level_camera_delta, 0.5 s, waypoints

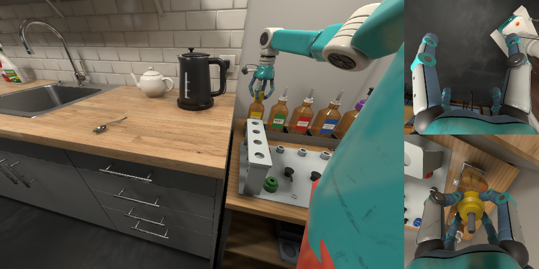R 258 208 643, 0 100 1, 60 -1 80, 38, tips 0 -25 123, 25 0 122, 0 25 123, -26 0 123. L -530 124 -26, 0 100 0, 68 0 73, 126, tips 0 73 123, 73 0 123, 0 -73 123, -73 0 123. Base. Head -47 33. Camera 415, 0 54 84, 100 0 0

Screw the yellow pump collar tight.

R500500500500620500485t500510496i485499494m499486495r516499494 L500500500 B500500500
